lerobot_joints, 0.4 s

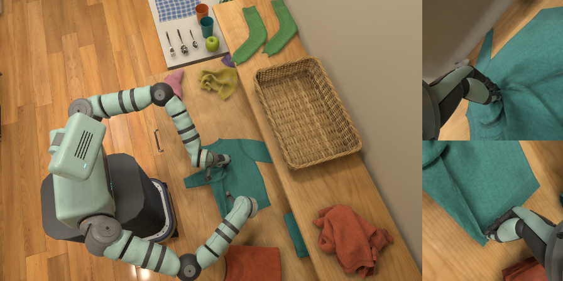R joints 67 51 -49 77 116 -121 70, 531 -259 823, -68 -8 -73, 72 8 -69, 0, tips 9 36 104, 18 37 104, 2 43 105. L joints 110 23 -106 85 82 -74 127, 570 -34 829, 0 0 -100, -99 -12 0, 0, tips 13 -31 105, 18 -42 105, 3 -39 104. Torso joints 186. Base. Camera 447 -425 2130, 7 37 -93, 96 -27 -4
{"right_j1.pos": 67.3, "right_j2.pos": 50.8, "right_j3.pos": -48.5, "right_j4.pos": 76.6, "right_j5.pos": 116.3, "right_j6.pos": -121.4, "right_j7.pos": 69.9, "right_grip.pos": 0, "right_thumb_x.pos": 9.3, "right_thumb_y.pos": 36.1, "right_thumb_z.pos": 104.3, "right_index_x.pos": 17.8, "right_index_y.pos": 37.0, "right_index_z.pos": 103.7, "right_middle_x.pos": 2.4, "right_middle_y.pos": 42.8, "right_middle_z.pos": 105.0, "left_j1.pos": 110.0, "left_j2.pos": 23.0, "left_j3.pos": -106.3, "left_j4.pos": 85.1, "left_j5.pos": 82.3, "left_j6.pos": -74.3, "left_j7.pos": 127.4, "left_grip.pos": 0, "left_thumb_x.pos": 12.5, "left_thumb_y.pos": -30.9, "left_thumb_z.pos": 105.0, "left_index_x.pos": 18.2, "left_index_y.pos": -41.6, "left_index_z.pos": 105.4, "left_middle_x.pos": 3.2, "left_middle_y.pos": -39.0, "left_middle_z.pos": 104.1, "t1.pos": 185.7, "forward.pos": 0.0, "left.pos": 0.0, "turn_left.pos": 0.0}

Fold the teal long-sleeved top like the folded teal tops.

{"right_j1.pos": 67.6, "right_j2.pos": 50.3, "right_j3.pos": -48.8, "right_j4.pos": 75.5, "right_j5.pos": 116.7, "right_j6.pos": -121.9, "right_j7.pos": 69.6, "right_grip.pos": 0, "right_thumb_x.pos": 18.6, "right_thumb_y.pos": 76.2, "right_thumb_z.pos": 77.6, "right_index_x.pos": 13.5, "right_index_y.pos": 13.5, "right_index_z.pos": 87.3, "right_middle_x.pos": 4.2, "right_middle_y.pos": 28.1, "right_middle_z.pos": 96.9, "left_j1.pos": 109.6, "left_j2.pos": 22.9, "left_j3.pos": -106.4, "left_j4.pos": 84.9, "left_j5.pos": 81.8, "left_j6.pos": -74.1, "left_j7.pos": 127.5, "left_grip.pos": 0, "left_thumb_x.pos": 19.3, "left_thumb_y.pos": -72.1, "left_thumb_z.pos": 78.5, "left_index_x.pos": 14.2, "left_index_y.pos": -14.4, "left_index_z.pos": 88.2, "left_middle_x.pos": 4.3, "left_middle_y.pos": -28.5, "left_middle_z.pos": 96.4, "t1.pos": 185.7, "forward.pos": -0.1, "left.pos": -0.1, "turn_left.pos": 0.0}
